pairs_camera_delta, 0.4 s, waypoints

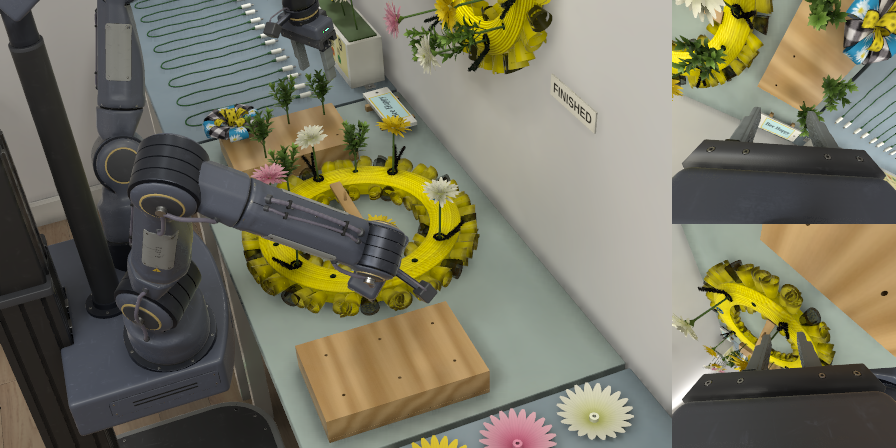R 70 77 1586, 5 18 98, -51 85 -13, 37. L -38 -312 1941, 20 71 67, -71 -36 60, 66. Base. Camera 1136, -10 -79 -61

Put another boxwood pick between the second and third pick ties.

R: position x=+0 y=+0 z=+0 | L: position x=-6 y=-24 z=+76 rotation rx=-0.8 ry=-9.2 rz=-6.8
